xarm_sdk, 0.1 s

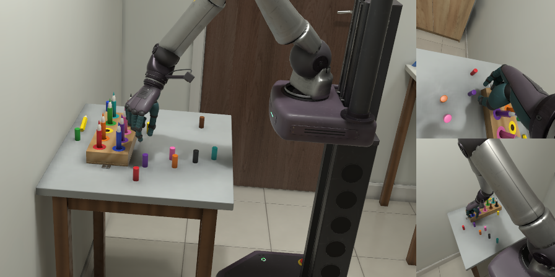R 508 96 99, -3 0 -100, 52 85 -1, 16, tips 15 25 124, 15 69 126, 7 43 74, -10 40 65, -21 39 59. Base. Camera 344 1515 790, -1 -90 -44, -100 -3 8
arm.set_servo_cartesian([508.0, 96.2, 99.3, -179.2, -1.5, 148.6])
arm.set_gripper_position(139)
arm.move_thumb(14.9, 25.2, 124.4)
arm.move_index(15.3, 68.5, 125.6)
arm.move_middle(6.5, 43.3, 74.4)
arm.move_ring(-9.9, 40.4, 65.5)
arm.move_little(-21.4, 38.7, 59.3)
base.move(0.0, 0.0, 0.0)

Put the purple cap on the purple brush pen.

arm.set_servo_cartesian([505.0, 101.4, 64.5, -179.4, -0.2, 150.0])
arm.set_gripper_position(142)
arm.move_thumb(15.0, 24.8, 124.5)
arm.move_index(15.2, 68.6, 125.6)
arm.move_middle(6.5, 43.3, 74.5)
arm.move_ring(-9.9, 40.6, 65.1)
arm.move_little(-20.8, 38.8, 58.6)
base.move(-0.1, 0.0, 0.0)
